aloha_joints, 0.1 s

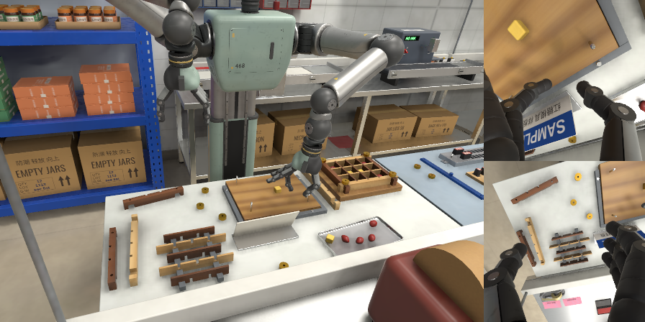R joints 152 51 -137 123 -78 38 69, 404 -303 359, -10 2 -99, 16 99 0, 103, tips 0 -61 147, 23 60 147, 0 60 147, -23 60 147. L joints 96 19 -116 99 -61 7 38, 479 52 97, -8 -9 -99, 65 75 -12, 32, tips 0 26 145, 23 -100 132, 0 -24 147, -23 -100 132. Torso joints 785. Base. Camera 1255 -424 713, -82 29 -50, 31 95 4
[1.678, 0.336, -2.021, 1.734, -1.070, 0.123, 0.672, 0.25, 0.000, 0.026, 0.145, 0.023, -0.100, 0.132, 0.000, -0.024, 0.147, -0.023, -0.100, 0.132, 2.657, 0.882, -2.393, 2.152, -1.366, 0.663, 1.208, 0.82, 0.000, -0.061, 0.147, 0.023, 0.060, 0.147, 0.000, 0.060, 0.147, -0.023, 0.060, 0.147, 0.785, 0.000, 0.000, 0.000]

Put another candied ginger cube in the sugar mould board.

[1.644, 0.378, -1.981, 1.637, -1.074, 0.122, 0.974, 0.25, 0.000, 0.025, 0.145, 0.023, -0.104, 0.128, 0.000, -0.024, 0.147, -0.023, -0.104, 0.128, 2.629, 0.919, -2.472, 2.109, -1.331, 0.576, 1.227, 0.78, 0.000, -0.062, 0.145, 0.023, 0.053, 0.146, 0.000, 0.053, 0.146, -0.023, 0.053, 0.146, 0.784, 0.000, 0.000, 0.000]
